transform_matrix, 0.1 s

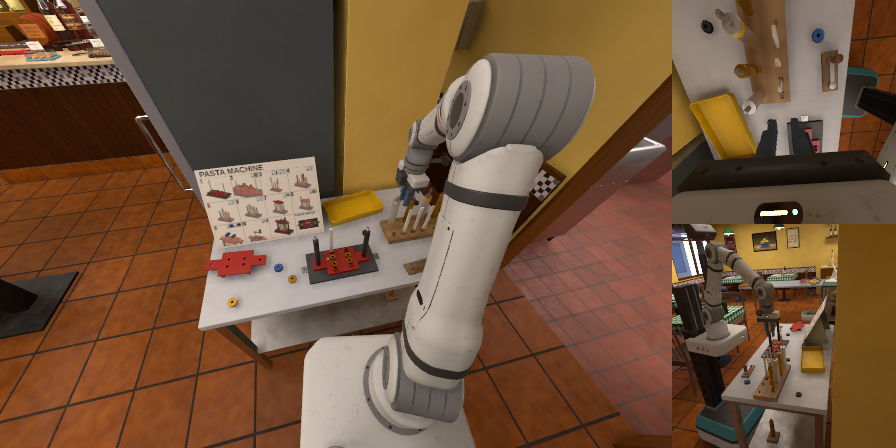R 547 -104 218, 0 1 -100, -98 -17 0, 19. Base. Camera 2 147 721, 66 -3 -75, -4 -100 0
matrix: 0.173 -0.985 -0.003 0.547 -0.985 -0.173 0.007 -0.104 -0.007 0.001 -1.000 0.218; gripper: 0.019
base: 0.000 0.000 0.000

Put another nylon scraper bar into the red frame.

matrix: 0.172 -0.985 0.002 0.558 -0.985 -0.172 0.001 -0.141 0.000 -0.002 -1.000 0.216
